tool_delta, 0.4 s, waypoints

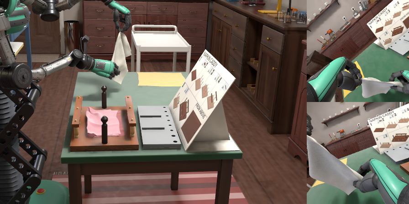R -168 529 1845, 29 54 79, 95 -3 -32, 0, tips 13 35 125, 20 48 121, 4 49 121, -10 38 59, -21 37 55. L -136 351 1920, 0 100 -4, -100 1 2, 0, tips 11 -36 125, 21 -47 121, 4 -49 120, -10 -38 58, -21 -37 55. Base. Camera 1406, 1 34 94, 100 -3 0

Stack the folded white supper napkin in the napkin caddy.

R488516480504487493500t500503499i500498499m500499499r500500500l501500500 L502498512t501498499i500502498m500501499r500500501l501500500 B500500500
